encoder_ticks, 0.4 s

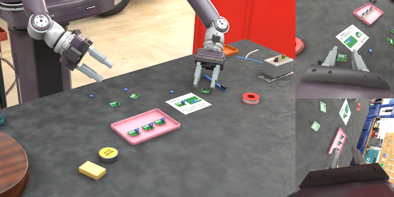R joints 15 7 86 43 90 42 -46, 585 -177 1004, 67 51 -54, 31 47 83, 44. L joints 13 76 13 45 69 52 61, 673 164 889, 41 -66 -63, -84 -54 1, 46. Torso joints 762. Camera 1608 -882 1585, -67 57 -48, 64 77 2
2223,2130,3031,2535,3069,2529,1526,44,2199,2911,2191,2564,2838,2640,2739,46,762

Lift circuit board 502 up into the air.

2223,2130,3032,2534,3070,2529,1525,44,2206,2916,2185,2559,2830,2647,2744,46,762
